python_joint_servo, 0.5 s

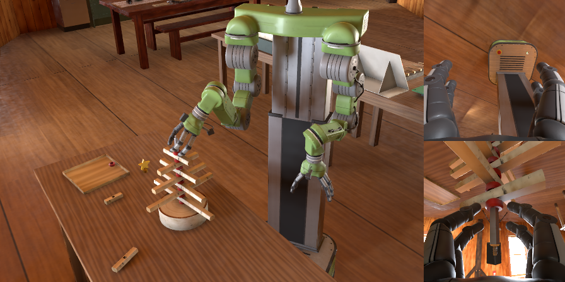R joints -5 -23 66 95 92 140 71, 491 -293 319, 42 -49 -77, 76 65 0, 40, tips 18 -28 147, 18 28 147, -18 27 146, -18 -27 146. L joints -8 -48 35 122 126 140 -136, 252 172 90, 0 0 -100, 0 -100 0, 126, tips 18 74 147, 18 -74 147, -18 -74 147, -18 74 147. Torso joints 735. Base. Camera 1675 535 1131, -76 -43 -48, -46 88 -6
right.servo_j([-0.087, -0.394, 1.150, 1.661, 1.609, 2.452, 1.233])
right.gripper.move(0.040)
right.move_thumb(0.018, -0.028, 0.147)
right.move_index(0.018, 0.028, 0.147)
right.move_middle(-0.018, 0.027, 0.146)
right.move_ring(-0.018, -0.027, 0.146)
left.servo_j([-0.145, -0.832, 0.604, 2.132, 2.195, 2.450, -2.372])
left.gripper.move(0.126)
left.move_thumb(0.018, 0.074, 0.147)
left.move_index(0.018, -0.074, 0.147)
left.move_middle(-0.018, -0.074, 0.147)
left.move_ring(-0.018, 0.074, 0.147)
torso.move(0.735)
base.move(0.000, 0.000, 0.000)

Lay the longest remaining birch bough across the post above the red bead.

right.servo_j([-0.250, -0.591, 1.519, 1.554, 1.284, 2.720, 1.063])
left.servo_j([-0.146, -0.832, 0.605, 2.131, 2.194, 2.451, -2.372])
